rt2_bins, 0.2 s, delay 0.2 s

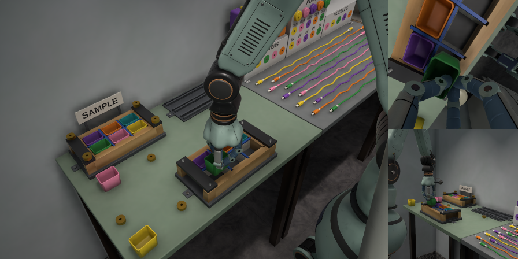R 296 146 887, 1 0 -100, -100 1 -1, 0, tips 0 -10 147, 6 3 146, -6 4 146. Base. Camera -93 534 1496, 59 -46 -67, -65 -76 -5

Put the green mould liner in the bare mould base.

0 128 128 117 130 121 125 255 128 128 128 128 128 128 128 128 128 128 128 128
